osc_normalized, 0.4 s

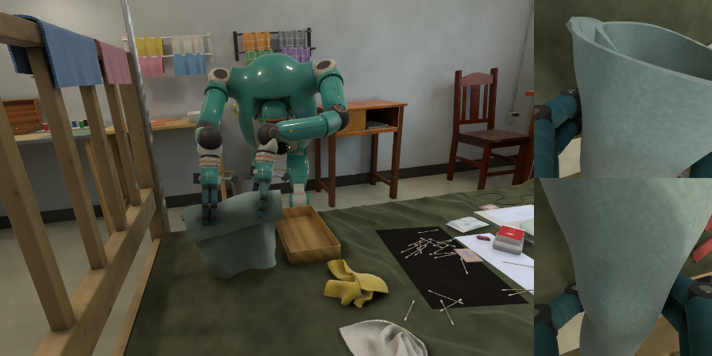R 737 -134 219, 39 0 -92, 87 32 37, 34, tips 0 -30 146, 12 22 147, -12 20 147. L 693 1 219, 43 -14 -89, 87 34 36, 45, tips 0 34 146, 12 -27 146, -12 -30 147. Base. Camera 1486 151 597, -94 -14 -32, -12 99 -6

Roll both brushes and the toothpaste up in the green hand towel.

[0.027, 0.005, -0.003, 0.007, -0.007, 0.007, 0.48, 0.000, 0.000, 0.000, 0.000, 0.000, 0.000, 0.000, 0.000, 0.000, 0.020, 0.005, -0.001, 0.007, -0.014, -0.002, 0.34, 0.000, 0.000, 0.000, 0.000, 0.000, 0.000, 0.000, 0.000, 0.000, 0.000, 0.000, 0.000]
